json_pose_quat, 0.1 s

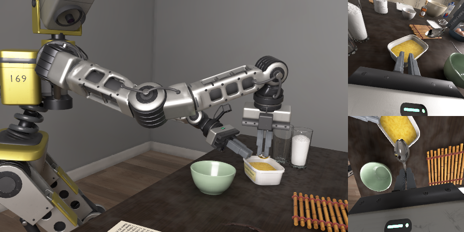R 556 -428 121, 10 17 -98, 85 -53 0, 6. L 597 -263 60, 52 -77 -37, -83 -56 0, 12. Camera 117 -1179 372, 25 95 -20, 97 -25 4
{"right": {"position": [0.556, -0.428, 0.121], "rotation": [0.049, -0.869, -0.485, -0.087], "gripper": 0.006}, "left": {"position": [0.597, -0.263, 0.060], "rotation": [0.263, 0.730, -0.388, 0.498], "gripper": 0.012}}

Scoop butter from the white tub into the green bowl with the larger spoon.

{"right": {"position": [0.568, -0.415, 0.117], "rotation": [0.018, -0.864, -0.502, -0.028], "gripper": 0.000}, "left": {"position": [0.596, -0.263, 0.057], "rotation": [0.262, 0.732, -0.389, 0.495]}}
